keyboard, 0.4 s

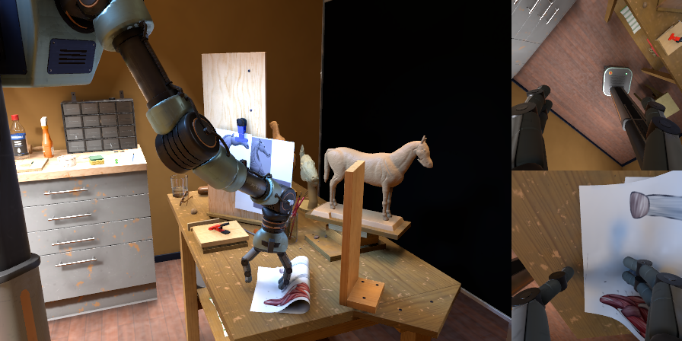R 16 550 950, -15 99 0, 99 15 -3, 70, tips 0 -42 145, 12 46 146, -12 45 146. L -687 -23 1293, 0 100 0, 90 0 -43, 126, tips 0 75 145, 12 -74 147, -12 -74 147. Camera 1353, 0 25 97, 100 1 0

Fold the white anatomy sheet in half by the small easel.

R> a16 r2 w1 j2 x4 index 0 -2 0 middle 0 -2 0
